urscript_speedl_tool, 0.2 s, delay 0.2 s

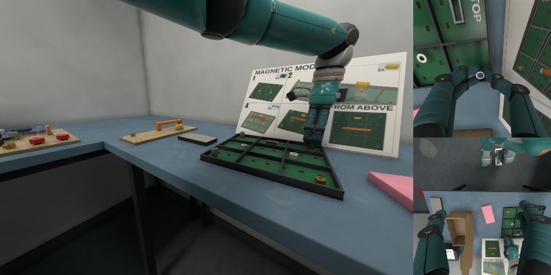R 232 -144 -9, 0 100 0, -84 0 54, 126, tips 0 -75 146, 12 74 147, -12 74 147. L 298 108 369, 0 100 1, 68 0 73, 8, tips 0 13 145, 12 -13 146, -12 -12 146. Base. Head 33 16. Camera 941, 0 27 96, 100 0 0

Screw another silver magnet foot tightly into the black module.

speedl(in_tool([0.000, 0.000, 0.000, 0.00, 0.00, 0.00]), a=5) # right
rq_move(0) # right
set_thumb([0.000, 0.000, 0.000]) # right
set_index([0.000, 0.000, 0.000]) # right
set_middle([0.000, 0.000, 0.000]) # right
speedl(in_tool([-0.005, 0.000, 0.003, -0.01, 0.00, 1.47]), a=5) # left
rq_move(255) # left
set_thumb([0.000, -0.006, 0.002]) # left
set_index([0.000, 0.006, -0.003]) # left
set_middle([0.000, 0.000, 0.000]) # left
set_base([0.000, 0.000, 0.00])
set_head([0.00, 0.00])
